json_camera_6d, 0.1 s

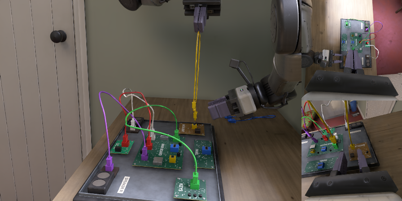R 176 26 805, -90 33 29, 20 -28 94, 30. L 123 -194 739, -20 89 -41, -96 -9 28, 1. Base. Camera 344, 1 -96 -27
{"right": {"position": [0.176, 0.026, 0.805], "rotation": [-0.395, -0.900, -0.185, 0.198, -0.280, 0.940], "gripper": 0.030}, "left": {"position": [0.123, -0.194, 0.739], "rotation": [-0.214, -0.447, -0.869, -0.956, -0.086, 0.280], "gripper": 0.001}, "base": [0.000, 0.000, 0.000]}

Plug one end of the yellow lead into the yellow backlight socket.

{"right": {"position": [0.156, 0.027, 0.809], "rotation": [-0.412, -0.895, -0.172, 0.283, -0.306, 0.909], "gripper": 0.030}, "left": {"position": [0.123, -0.194, 0.740], "rotation": [-0.214, -0.446, -0.869, -0.956, -0.086, 0.280], "gripper": 0.000}, "base": [0.000, 0.000, 0.000]}
